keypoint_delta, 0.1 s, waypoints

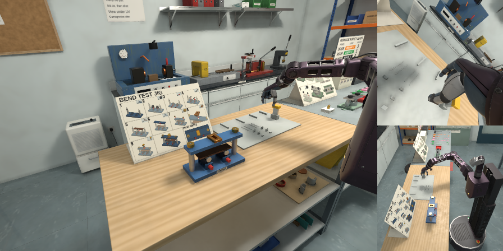R 407 330 925, 0 100 -1, -52 1 85, 33, tips 13 8 105, 13 71 106, 6 37 62, -8 34 55, -18 33 50. Base. Camera 472, -3 43 90, 100 6 0

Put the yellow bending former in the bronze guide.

R546505536498500503507501498t500500500i500500500m500499500r500500499l500500500 B500500500
